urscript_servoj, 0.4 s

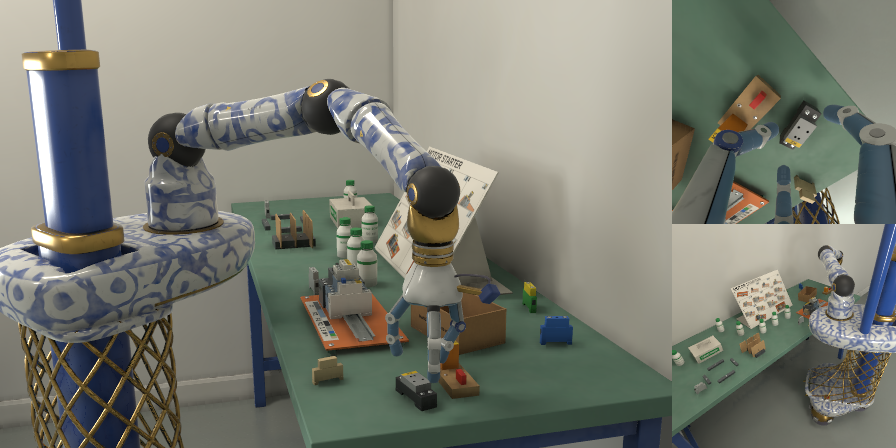R joints 66 74 -52 60 55 68 88, 69 -606 65, 0 1 -100, -93 36 0, 71, tips 0 -16 147, 50 29 147, -50 29 147. Torso joints 547. Base. Camera -753 -1193 516, 71 67 -24, 68 -73 -2
servoj([1.1592, 1.2932, -0.9072, 1.0466, 0.9548, 1.1924, 1.5292])
rq_move(127)
set_thumb([0.000, -0.016, 0.147])
set_index([0.050, 0.029, 0.147])
set_middle([-0.050, 0.029, 0.147])
set_torso([0.547])
set_base([0.000, 0.000, 0.0000])

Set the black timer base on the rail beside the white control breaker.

servoj([1.1549, 1.3080, -0.8989, 1.0582, 0.9639, 1.1577, 1.5235])
rq_move(129)
set_thumb([0.000, -0.014, 0.147])
set_index([0.050, 0.028, 0.147])
